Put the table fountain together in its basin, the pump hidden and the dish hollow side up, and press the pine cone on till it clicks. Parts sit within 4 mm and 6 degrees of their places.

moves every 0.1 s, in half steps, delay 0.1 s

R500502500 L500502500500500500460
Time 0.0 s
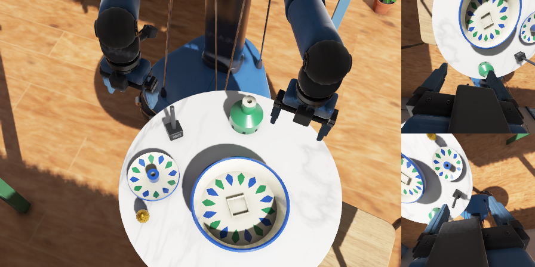C563 R463709379500600500408500539094e461659458 L555702356500600500408500539094e557667432

R488502506 L488498506498502500460
R470500513 L467492515496502502460
R447500522 L445488526492504504460
R427502529 L425484533488506506473
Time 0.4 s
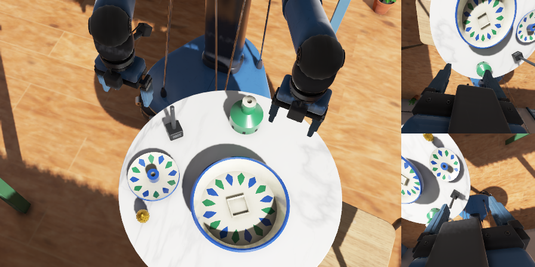C563 R459708381500600500408500539094e459660460 L550701358499600498408500540070e556668434

R417502533 L413480539488506506500
R417502535 L411478539488506506500
R429502529 L411480539488506506500
R447502520 L411482539488508508500
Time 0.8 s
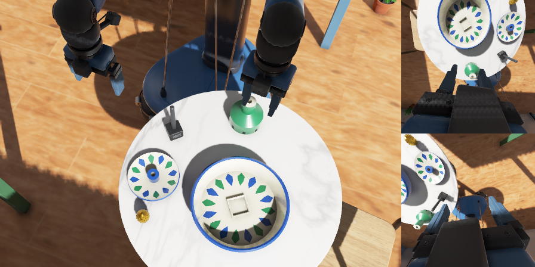C563 R441709388500600500408500539094e453663466 L531696367495599488410501545050e553671443

R470502511 L411482539488508508500
L413480539488506508500
R498500502 L411478539488506508500
L411480539490508508500
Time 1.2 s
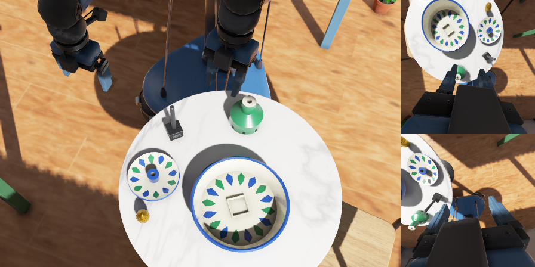C563 R435709390500600500408500539094e451664468 L512691376489597479413501549050e551672450

R500502500 L411480539490508508500
L413480537488506508500
L425484531490506508500
L443488524
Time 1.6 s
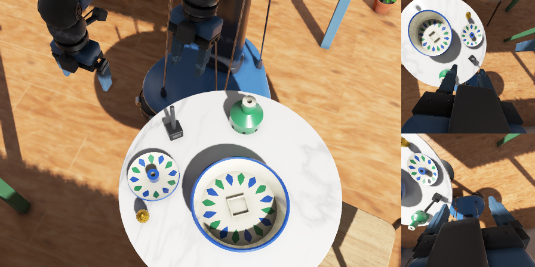C563 R435709391500600500408500539094e451664468 L493686385483594471415501553050e548672453

L465492515498502504500
hold
hold
hold
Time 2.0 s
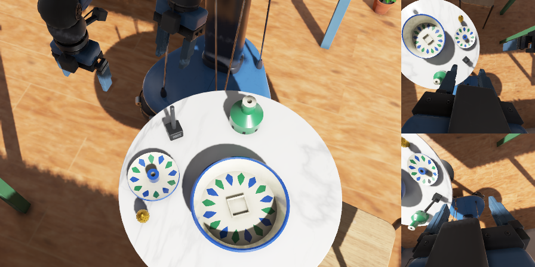C563 R435709390500600500408500539094e451664468 L486685387480593470416500555050e546672454

hold
hold
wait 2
L500504500
R500508500e500508500 L500510500e500508500
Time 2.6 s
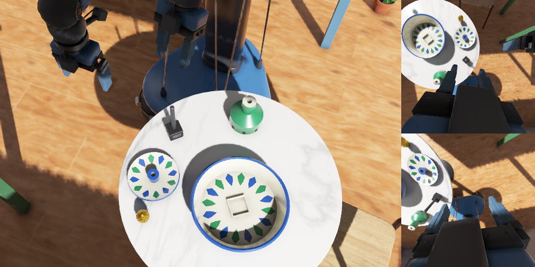C563 R435709390500600500408500539094e451664468 L486685387480593470416500555050e546672454

R500520500e500520500 L500520502e500520500
R500534500e500532500 L500532502e498532500
R500544500e500540502 L500542500e500540500
R500552500e500544502 L500552498e502542502
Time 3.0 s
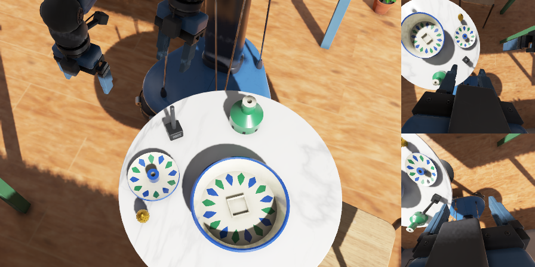C563 R435713390500600500408500539094e451668468 L486689388480593470416500555050e546676454

R500554500e500542502 L500554500e504542504
R500544502e500540502 L500544500e500540500
R500538502e500540500 L500540500e498540498
R500540500e500540500 L500540500e498540498
